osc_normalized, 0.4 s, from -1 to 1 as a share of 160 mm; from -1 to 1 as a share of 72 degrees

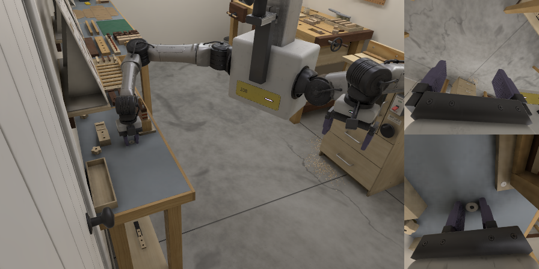R 495 -344 12, 0 0 -100, -90 43 0, 32. L 322 410 316, 0 0 -100, 0 -100 0, 94. Base. Camera 1080 531 784, -62 -52 -59, -65 76 2

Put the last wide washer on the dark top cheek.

[-0.002, 0.002, 0.004, 0.000, 0.000, 0.000, 0.60, 0.000, 0.000, 0.000, 0.000, 0.000, 0.000, -1.00, 0.000, 0.000, 0.000]
